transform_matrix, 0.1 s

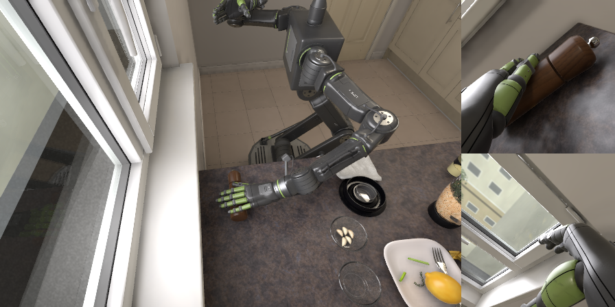R 362 98 377, 5 100 -6, 100 -5 6, 96, tips 15 -12 123, 21 106 124, 4 106 125, -13 107 122, -28 104 102. L 321 665 -6, 36 6 -93, -93 -7 -37, 30, tips 57 -103 74, 26 -143 97, 4 -154 102, -17 -145 97, -40 -122 86. Camera 357 1016 728, 2 -61 -79, -100 0 -2
right matrix: -0.054 0.997 0.055 0.362 0.065 -0.051 0.997 0.098 0.996 0.057 -0.062 0.377; gripper: 0.096; thumb: 0.015 -0.012 0.123; index: 0.021 0.106 0.124; middle: 0.004 0.106 0.125; ring: -0.013 0.107 0.122; little: -0.028 0.104 0.102
left matrix: 0.088 -0.928 0.362 0.321 -0.996 -0.073 0.055 0.665 -0.025 -0.365 -0.931 -0.006; gripper: 0.030; thumb: 0.057 -0.103 0.074; index: 0.026 -0.143 0.097; middle: 0.004 -0.154 0.102; ring: -0.017 -0.145 0.097; little: -0.040 -0.122 0.086

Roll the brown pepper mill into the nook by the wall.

right matrix: -0.053 0.997 0.054 0.362 0.066 -0.051 0.997 0.100 0.996 0.057 -0.063 0.377
left matrix: 0.087 -0.932 0.352 0.320 -0.996 -0.076 0.045 0.665 -0.016 -0.355 -0.935 -0.010; thumb: 0.056 -0.104 0.074; index: 0.027 -0.143 0.097; middle: 0.004 -0.154 0.103; little: -0.040 -0.123 0.084
